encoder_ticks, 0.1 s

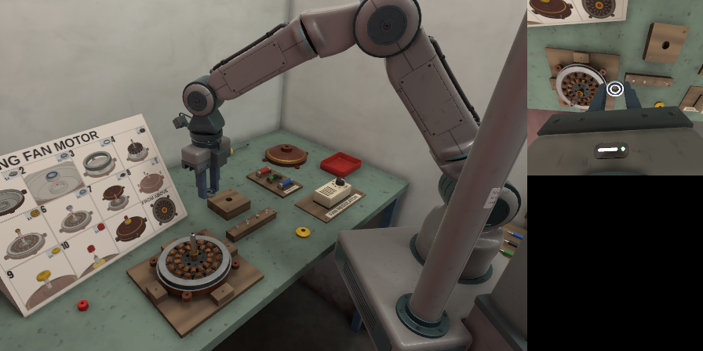R joints -72 34 -4 90 3 57 19, 257 517 156, -1 0 -100, 73 -68 0, 31. Torso joints 514. Camera -416 515 590, 85 -16 -51, -16 -99 5
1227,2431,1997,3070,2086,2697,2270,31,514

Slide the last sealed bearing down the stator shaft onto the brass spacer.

1168,2421,2007,3056,2081,2720,2340,1,514
